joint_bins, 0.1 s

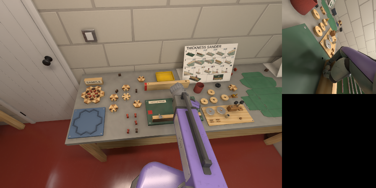R joints -17 76 74 -44 -95 82, 551 12 46, -34 -23 -91, 36 -93 10, 1, tips 16 32 122, 17 63 123, 6 32 76, -8 29 70, -17 31 61. Torso joints 697. Base. Camera 27 197 829, 57 20 -80, 33 -94 0

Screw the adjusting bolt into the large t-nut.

139 132 132 152 127 110 27 127 126 128 127 130 128 128 129 131 128 129 131 128 128 130 128 128 128 128
